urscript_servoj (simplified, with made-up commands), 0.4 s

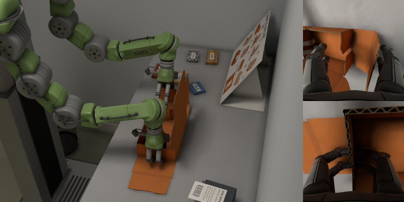R joints -11 16 5 80 137 123 56, 528 -112 6, 4 0 -100, -4 100 0, 0, tips 19 -8 128, 18 6 131, -18 7 125, -18 -9 127. L joints 5 -9 47 69 71 -134 -37, 488 145 75, 2 -36 -93, -4 93 -36, 126, tips 19 74 147, 18 -74 147, -18 -74 147, -18 74 147. Torso joints 731. Base. Camera 876 -1179 1253, -24 72 -65, 96 29 -4
right: servoj([-0.1874, 0.2862, 0.0868, 1.3926, 2.3953, 2.1478, 0.9750])
right: rq_move(255)
right: set_thumb([0.019, -0.008, 0.128])
right: set_index([0.018, 0.006, 0.131])
right: set_middle([-0.018, 0.007, 0.125])
right: set_ring([-0.018, -0.009, 0.127])
left: servoj([0.0909, -0.1653, 0.8169, 1.1977, 1.2448, -2.3332, -0.6465])
left: rq_move(0)
left: set_thumb([0.019, 0.074, 0.147])
left: set_index([0.018, -0.074, 0.147])
left: set_middle([-0.018, -0.074, 0.147])
left: set_ring([-0.018, 0.074, 0.147])
set_torso([0.731])
set_base([0.000, 0.000, 0.0000])

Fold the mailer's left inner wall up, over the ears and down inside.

right: servoj([-0.1864, 0.3044, 0.0571, 1.3447, 2.4211, 2.1099, 0.9992])
right: set_thumb([0.019, 0.010, 0.115])
right: set_index([0.018, -0.022, 0.105])
right: set_middle([-0.018, -0.020, 0.108])
right: set_ring([-0.018, 0.020, 0.108])
left: servoj([0.1889, -0.1264, 0.7384, 1.1279, 1.4065, -2.2361, -0.7942])
set_torso([0.729])
set_base([0.000, 0.000, -0.0001])
